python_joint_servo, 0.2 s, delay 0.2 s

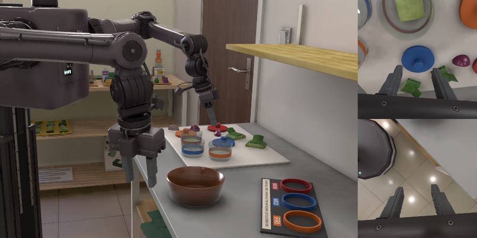R joints 108 68 -109 113 -77 12 55, 439 -272 134, 3 18 -98, 99 -17 -1, 46. L joints 115 75 -124 112 -69 -14 -40, 477 388 104, 30 13 -95, -27 96 4, 50. Torso joints 701. Base. Camera 732 -1066 490, -25 94 -25, 96 26 2
right.servo_j([1.882, 1.181, -1.899, 1.964, -1.337, 0.205, 0.960])
right.gripper.move(0.046)
left.servo_j([2.016, 1.311, -2.169, 1.960, -1.199, -0.240, -0.700])
left.gripper.move(0.050)
torso.move(0.701)
base.move(0.000, 0.000, 0.000)

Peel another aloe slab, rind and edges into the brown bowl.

left.servo_j([1.934, 1.355, -2.091, 1.786, -1.169, -0.117, -0.199])
